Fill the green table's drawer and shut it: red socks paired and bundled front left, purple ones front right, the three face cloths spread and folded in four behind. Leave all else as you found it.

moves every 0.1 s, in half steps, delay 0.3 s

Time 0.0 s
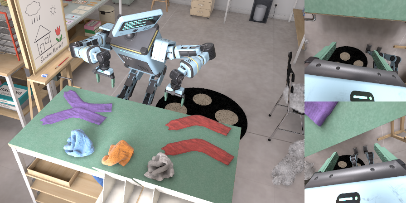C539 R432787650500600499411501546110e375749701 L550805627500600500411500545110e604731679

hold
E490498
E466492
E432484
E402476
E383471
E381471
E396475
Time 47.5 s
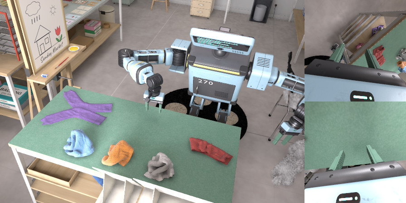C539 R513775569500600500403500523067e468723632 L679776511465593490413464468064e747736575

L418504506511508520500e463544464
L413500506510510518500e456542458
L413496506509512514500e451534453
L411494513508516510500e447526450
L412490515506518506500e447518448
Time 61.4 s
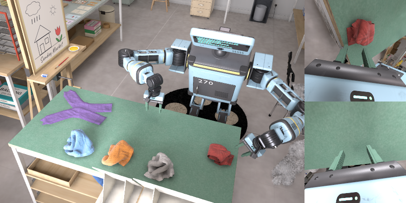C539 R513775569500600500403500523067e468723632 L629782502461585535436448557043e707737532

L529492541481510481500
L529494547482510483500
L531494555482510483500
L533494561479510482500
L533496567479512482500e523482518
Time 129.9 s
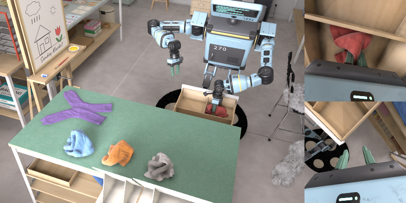C539 R554787686510597476425491434043e511731768 L628838647500600500531500595010e698753644

L513504494
L518504492
L519502494
L519502494
L519502494
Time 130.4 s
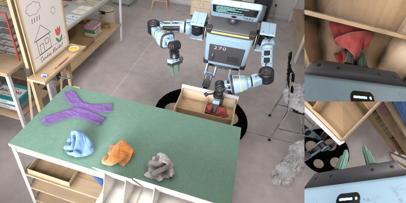C539 R554787686510597476425491434043e511732768 L630838647500600500531500595010e699754644

L518504492
L517504494
L517506494
L519506494
L521506493
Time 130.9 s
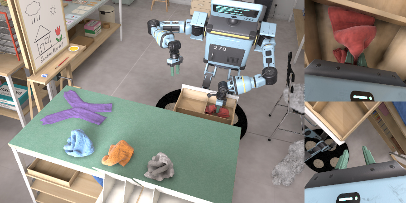C539 R554787686510597476425491434043e511731768 L635839645500600500531500595010e704753643

L521506493
L521506493
L521506493
L523504493
L521504493
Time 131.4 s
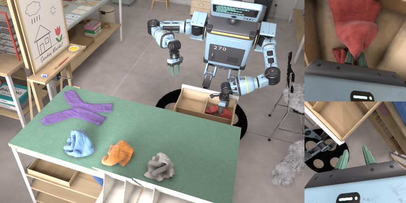C539 R554787686510597476425491434043e511731768 L640839643500600500531500595010e709753643

L515506495
hold
hold
hold
hold
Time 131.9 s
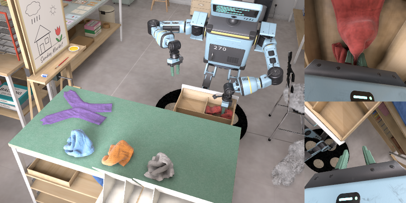C539 R554787686510597476425491434043e511731768 L644839642500600500531500595010e713753643

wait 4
L499490503
L493474504
L485452505
L482438508
L484432507
L485432505e492460490
L489432504
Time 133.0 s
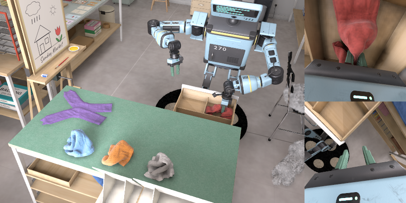C539 R554787686510597476425491434043e511732768 L642833643500600500531500595010e713750642

R500500500500502500503 L493432504
R500498500504510501500 L499432503
R500496500509518501500 L500432500
R501492497511524501500 L499432498
R501490497511524501500 L500432500e501456496
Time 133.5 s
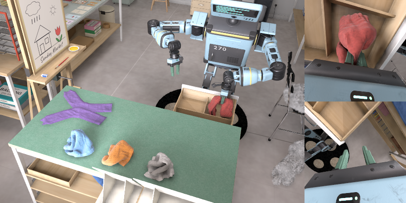C539 R553787686510597476425491435044e511732768 L638814644500600500531500595010e712740639

R504484494511524501500 L500432500e503460497
R504480494511524503500 L500432500e499464498
R506476492511524503500e500498462 L502432499
R508474491511524501503 L502432499
R510470491511524501500 L499430498
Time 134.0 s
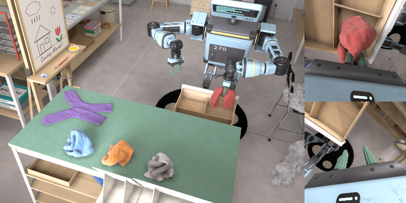C539 R554784686505598483413496451046e511733761 L638795644500600500531500595010e713730638

R510470491511524501500 L499432498
R509466489511524501500 L499430498499500498500
R510464486511524501500 L500432500
R509470489509518501500 L500446500
R506480494507512502500 L500462500
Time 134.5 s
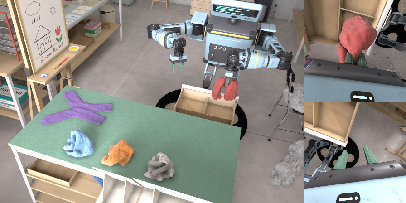C539 R556777683501600493404499473049e512733751 L638776643500600500531500595010e714720638

R503490497503508501500 L500480500
R501496497
hold
R500500500
hold
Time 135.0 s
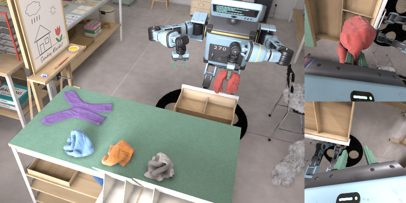C539 R558770681500600500401500488049e513732742 L638763643501600500531500595010e713714639

hold
B500499500
B500497500
B501496500
L498500501 B501495500
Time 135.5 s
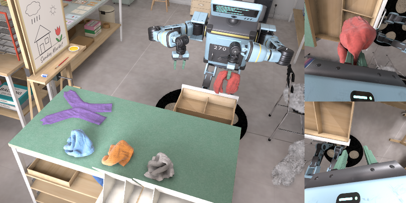C539 R558770681500600500401500488049e513732742 L638763643501600500531500595010e713714639

B501493500
B500492500
B501491500
B501491500
B501490500
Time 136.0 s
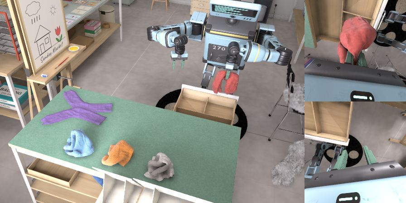C539 R556770681500600500401500488049e511732742 L636763643501600500531500595010e711714639

B501490500
B501490500
B501490500
B501491500
B501492500
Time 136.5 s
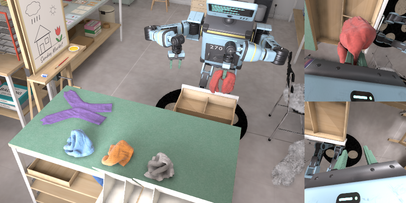C539 R551770683500600500401500488049e506732744 L630763645501600500531500595010e706714640

B501492500
B501493500
B500494500
B500496499
B500497500
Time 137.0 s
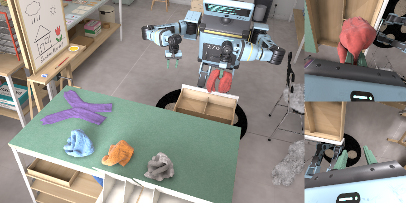C539 R546770684500600500401500488049e501732745 L626763646501600500531500595010e701714641

hold
hold
B500499499
B501497499
B501495500
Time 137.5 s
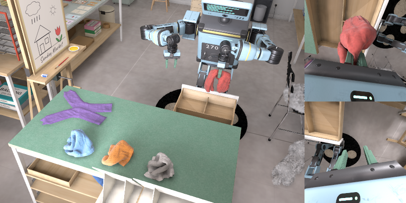C539 R544770684500600500401500488049e499732745 L623763646501600500531500595010e699714642

B501494500
B501493500
L500500500 B501492500
B500491500
B500490500
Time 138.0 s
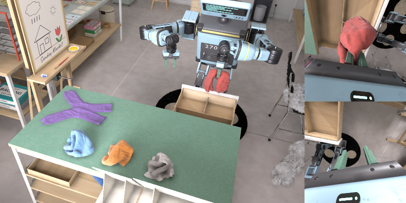C539 R542770685500600500401500489049e497732746 L621763647501600500531500595010e697714642

B501490500
B501490500
B501490500
B501491500
B501491500
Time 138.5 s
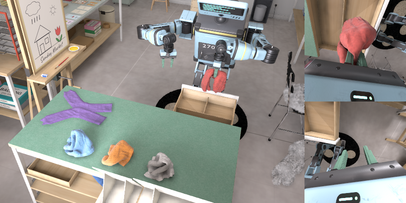C539 R537770686500600500401500489049e492732747 L617763648501600500531500595010e692714643

B501491500
B501492500
B501494500
B501495500
B500496500
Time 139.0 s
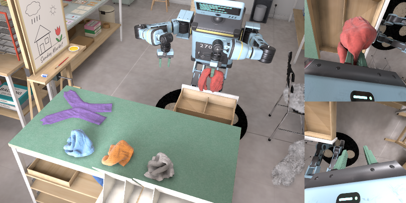C539 R532770687500600500401500489049e487732748 L612763649501600500531500595010e687714645

hold
B500499500
hold
B501498500
B501496500
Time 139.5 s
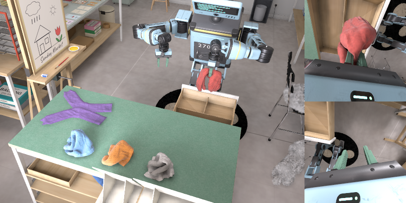C539 R529770688500600500401500489049e484732749 L609763650501600500531500595010e684714645

B500495500
B500494500
B501492500
B501491500
B501491500
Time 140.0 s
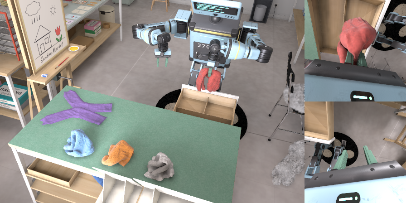C539 R528770688500600500401500489049e483732749 L607763650501600500531500595010e683714645

B501491500
B501490500
B501490500
B501490500
B501491499
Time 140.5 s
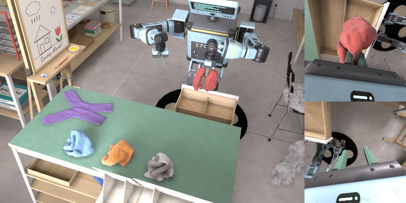C539 R524770689500600500401500489049e478732750 L603763651501600500531500595010e678714646

B501491499
B501492500
B501493501
B500494500
B500495500
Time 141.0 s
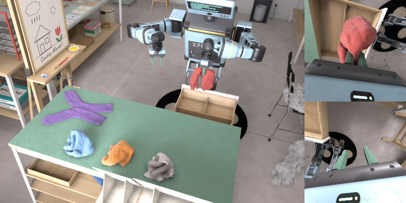C539 R518770690500600500401500489049e473732751 L598763652501600500531500595010e673714647

B500496500
hold
hold
B501499500
B501498500
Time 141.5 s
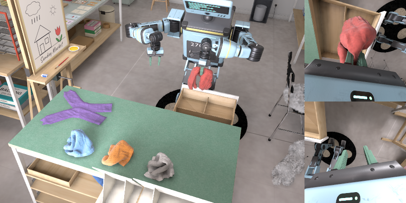C539 R515770691500600500401500489049e470732752 L594763653501600500531500595010e670714648

B500496500
B500494500
B501493500
B501492500
B501491500
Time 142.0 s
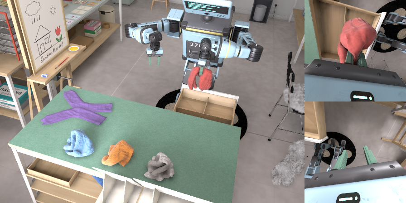C539 R514770691500600500401500489049e469732752 L593763653501600500531500595010e669714648

B501491500
B501491500
B501490500
B501490500
B501490499
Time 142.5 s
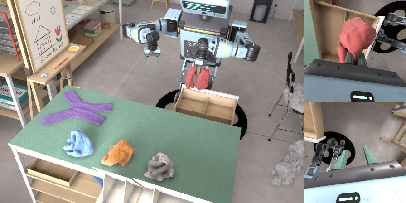C539 R509770692500600500401500489049e464732753 L589763654501600500531500595010e664714649

B501491499
B501491500
B501492500
B501493500
B500494500
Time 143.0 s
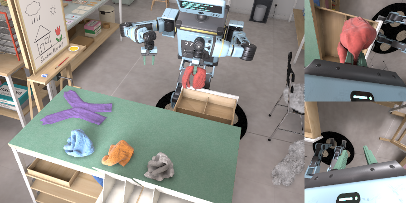C539 R504770693500600500401500489049e459732754 L583763655501600500531500595010e659714650

B500496500
B500497500
hold
hold
B501499500
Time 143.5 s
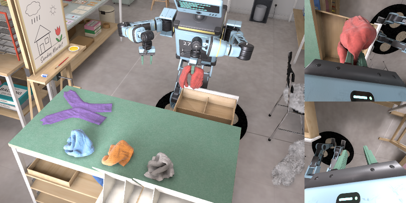C539 R500770694500600500401500489049e456732755 L580763656501600500531500595010e655714651

B501497500
B500495500
B500494500
B501493500
B501492500
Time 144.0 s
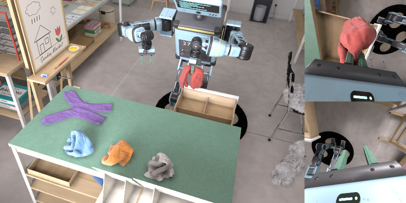C539 R500770694500600500401500489049e455732755 L579763656501600500531500595010e654714651

B501491500
B501490500
B501490500
B501490500
B501490500
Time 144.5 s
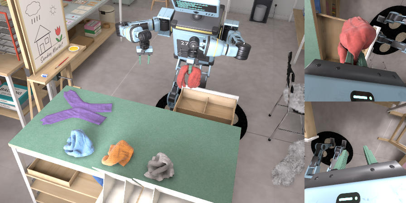C539 R495770695500600500401500489049e451732756 L575763657501600500531500595010e650714652

B501491500
B501491500
B501491500
B501492500
B501494500
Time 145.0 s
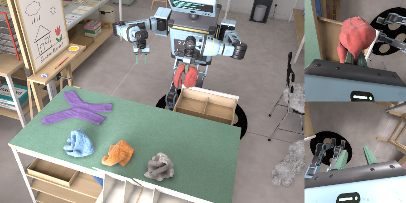C539 R490770696500600500401500489049e445732757 L569763658501600500531500595010e645714653

B500495500
B500496500
hold
hold
B500499500
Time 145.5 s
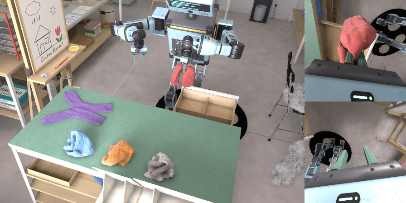C539 R486770697500600500401500489049e441732758 L565763659501600500531500595010e641714654

B500498500
B500496500
B501495500
B501494500
B501492500
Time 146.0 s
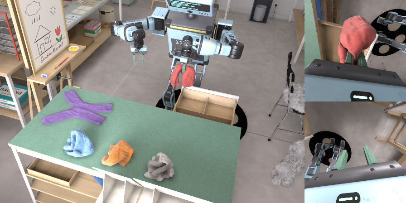C539 R485770697500600500401500489049e440732759 L565763659501600500531500595010e640714655

B501491500
B501491500
B501491499
B501490499
B501490500
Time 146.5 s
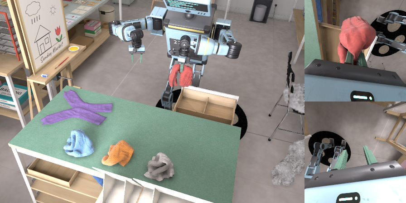C539 R482770698500600500401500489049e437732759 L561763660501600500531500595010e636714655

B501490500
B501490500
B501491500
B501492500
B500493500
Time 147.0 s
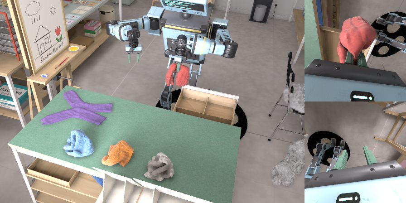C539 R476770699500600500401500489049e431732761 L555763661501600500532500595010e631714656

B500495500
B501496500
B501497500
hold
B500499500
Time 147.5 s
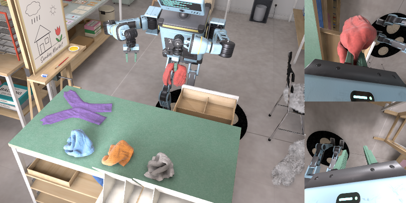C539 R472770701500600500401500489049e427732762 L551763662501600500531500595010e627714657

B500498500
B500497500
B500496500
B501494500
B501493500
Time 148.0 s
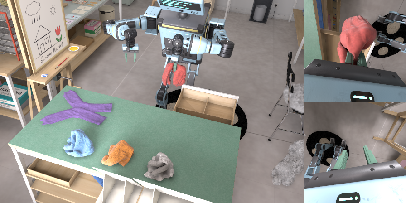C539 R471770701500600500401500489049e426732762 L550763662501600500532500595010e626714658

B501492500
B501491500
B501491500
B501490500
B501490500
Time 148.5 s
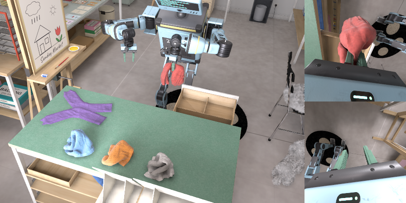C539 R468770701500600500401500489049e423732763 L547763663501600500531500595010e622714658

B501490500
B501490500
B501491500
B501492500
B500492500
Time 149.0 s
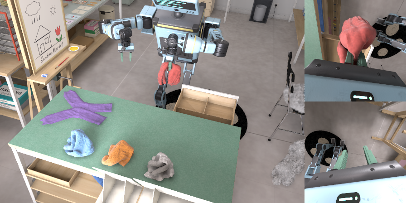C539 R462770702500600500401500489049e418732764 L542763664501600500531500595010e617714659

B500493500
B501495500
B501496500
hold
hold
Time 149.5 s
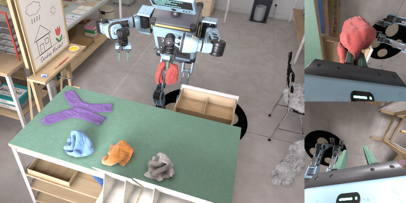C539 R458770704500600500401500489049e413732765 L537763665501600500531500595010e613714661

B500499500
B500498500
B500496500
B500495499
B501494499
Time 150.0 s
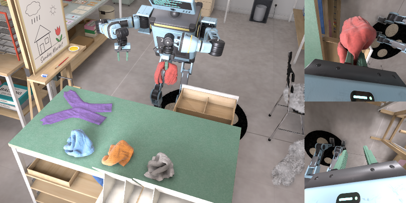C539 R457770704500600500401500489049e412732765 L536763665501600500531500595010e611714661

B501493500
B501491501
B501490500
B501490500
B501490500
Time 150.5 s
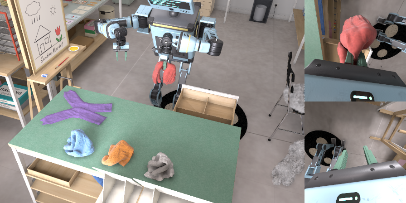C539 R454770705500600500401500489049e409732766 L533763666501600500532500595010e608714661

B501490500
B501490500
B501491500
B501491500
B501492500
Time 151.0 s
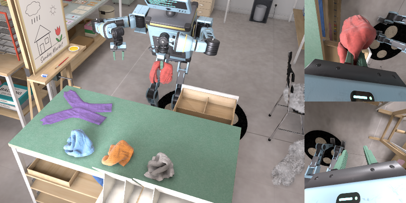C539 R448770706500600500401500489049e404732767 L528763667501600500532500595010e603714663

B501493500
B500494499
B500496500
B500497500
hold
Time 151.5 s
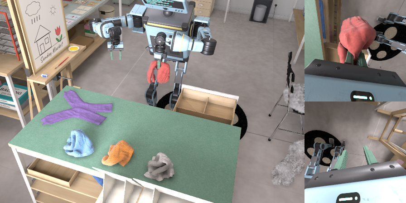C539 R444770707500600500401500489049e399732768 L523763668501600500532500595010e598714663

B500499500
B501497500
B501493500
B501489500
B501487500
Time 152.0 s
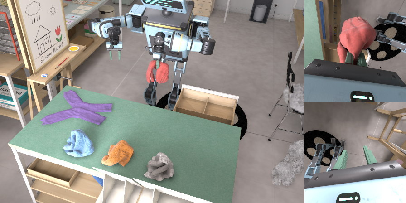C539 R442770707500600500401500489049e397732769 L521763669501600500532500595010e597714664

B502485500
B502485500
B501486500
B501487500
B501489500
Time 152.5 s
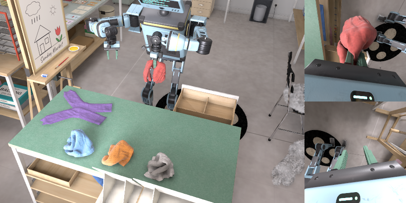C539 R437770708500600500401500489049e392732770 L516763670501600500532500595010e591714665

B501493500
B501497500
hold
B501500500
B503500500
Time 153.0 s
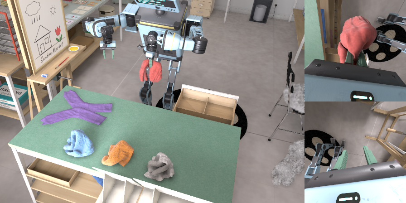C539 R430770710500600500401500489049e385732771 L509763672501600500532500595010e585714667

B504499500
B506499500
B507499500
B508499499
B509499499
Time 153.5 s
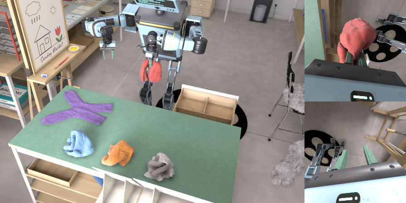C539 R429770709500600500401500489049e385732770 L509763671501600500532500595010e584714666

B510499500
B510499500
B510499500
B510499500
B509499500
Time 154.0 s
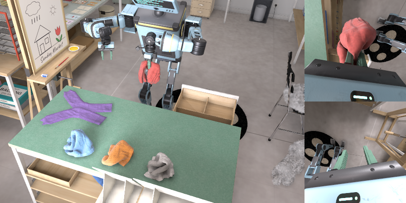C539 R427770705500600500401500489049e383732766 L507763667501600500532500595010e582714661

B509499500
B508499500
B507499500
B506499500
B505500500
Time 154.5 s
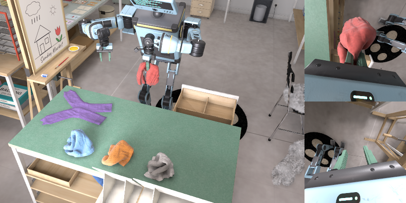C539 R425770700500600500401500489049e380732761 L504763662501600500532500595010e580714656

B503500500
hold
B501500500
B502500500
B503499500
